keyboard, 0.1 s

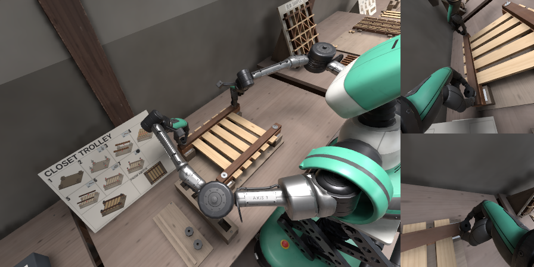R 110 625 782, -3 100 1, -7 -1 100, 15, tips 15 26 124, 15 66 126, 6 45 63, -10 43 56, -22 42 51. L -138 625 551, 0 100 0, -53 0 -85, 14, tips 15 -26 124, 15 -66 125, 6 -45 63, -10 -43 56, -22 -42 51. Base. Camera 758, -7 73 68, 99 10 0

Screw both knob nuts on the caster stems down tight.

R> w1 q8 thumb 1 -1 0 index 1 1 0 L> q9
